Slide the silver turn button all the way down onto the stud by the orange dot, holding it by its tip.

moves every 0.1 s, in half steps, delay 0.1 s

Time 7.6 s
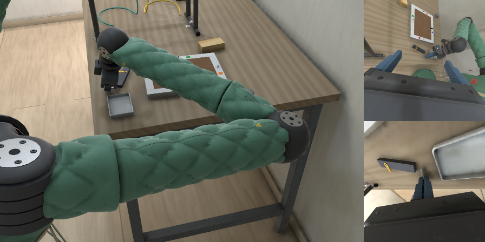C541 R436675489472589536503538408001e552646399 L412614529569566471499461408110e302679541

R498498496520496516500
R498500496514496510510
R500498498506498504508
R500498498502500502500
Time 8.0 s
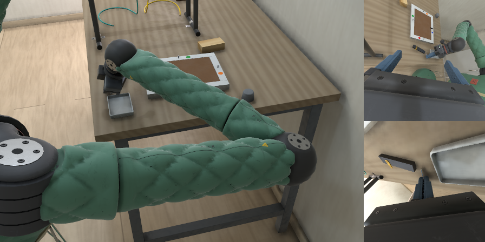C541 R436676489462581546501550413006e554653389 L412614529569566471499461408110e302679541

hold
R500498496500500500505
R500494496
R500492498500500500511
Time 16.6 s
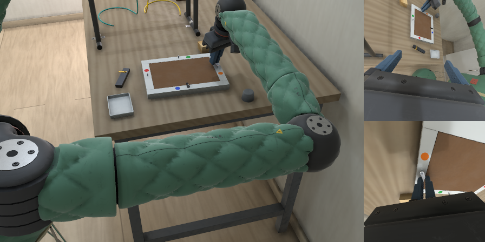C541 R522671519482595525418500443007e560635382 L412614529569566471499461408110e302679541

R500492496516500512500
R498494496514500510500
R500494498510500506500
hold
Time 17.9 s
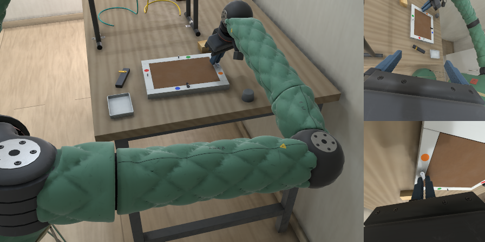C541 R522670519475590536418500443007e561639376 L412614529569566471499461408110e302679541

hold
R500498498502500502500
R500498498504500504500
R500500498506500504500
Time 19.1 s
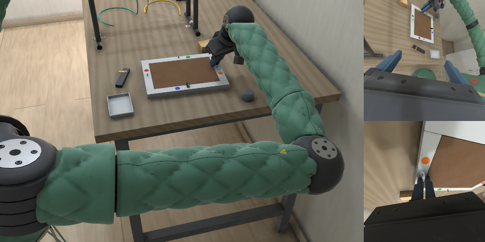C541 R522672519473588539418500443007e561641374 L412614529569566471499461408110e302679541

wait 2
R500496498
hold
R500492498
R500478498
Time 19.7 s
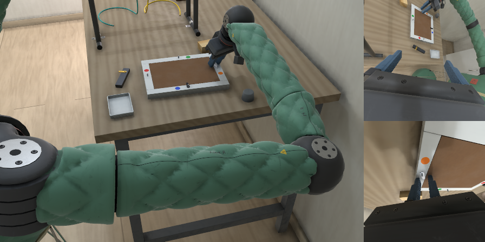C541 R522672519473588539418500443020e561641374 L412614529569566471499461408110e302679541

R500462496500500498500
R500444492502498488500
R498434488506498478500
R494426478508496470500
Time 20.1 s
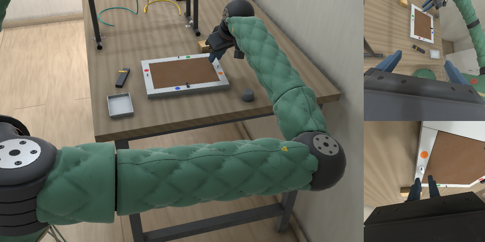C541 R522664518477589539419505442020e561636374 L412614529569566471499461408110e302679541

R490426466508496468500
R485436460506496470500e506456486
R483448460506498472500e504462488
R486462466504498476500e504470488
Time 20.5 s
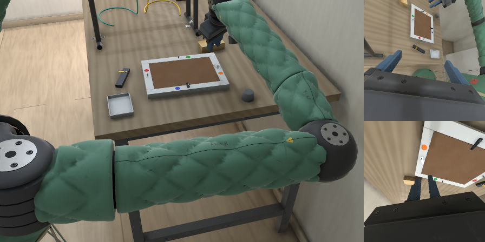C541 R520650512496590544423526441020e563626370 L412614529569566471499461408110e302679541

R490472472504498482500
R492478480502498488500
R494486484502500492500
hold
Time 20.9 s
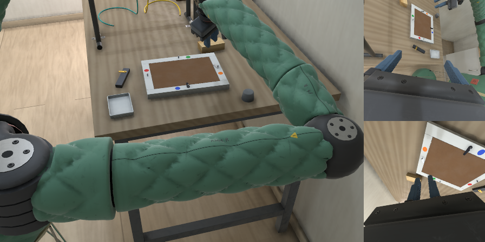C541 R517645507507589546428536441020e563622368 L412614529569566471499461408110e302679541

R500494496
hold
hold
hold
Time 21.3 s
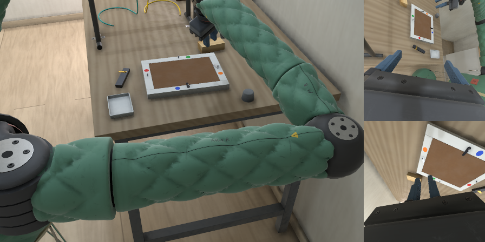C541 R517645506508588546428537441020e564622368 L412614529569566471499461408110e302679541

hold
hold
hold
hold
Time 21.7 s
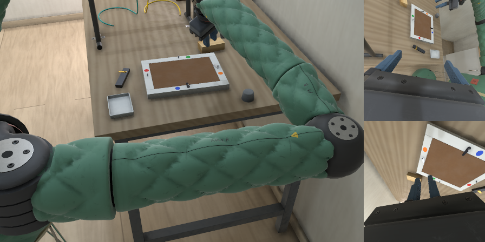C541 R517645506508588546428537441020e564622368 L412614529569566471499461408110e302679541

hold
hold
hold
hold
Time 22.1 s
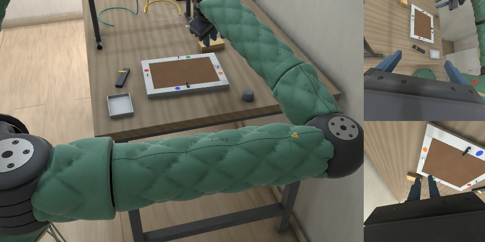C541 R517645506508588546428537441020e564622368 L412614529569566471499461408110e302679541

done
